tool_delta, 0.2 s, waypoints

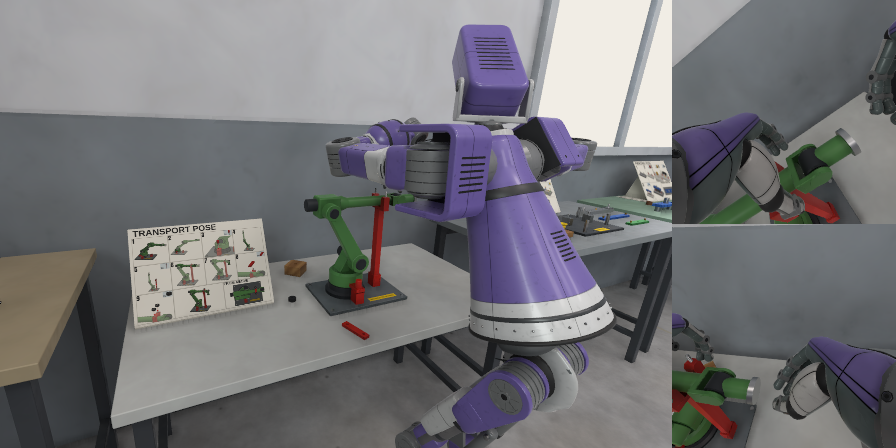R 358 223 1286, -48 85 -22, -29 9 95, 8, tips 15 35 125, 24 58 125, 6 58 125, -10 40 66. L 214 220 1229, 0 100 0, 43 1 -90, 67, tips 15 -6 124, 24 -87 125, 7 -88 125, -10 -41 66. Base. Camera 614, 1 29 96, 100 -4 0

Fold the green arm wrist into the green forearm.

R538506521500500500499t500500500m500500500r500500500 L471529486500500500499t500500500i500501500m500500500r500500500 B500500500
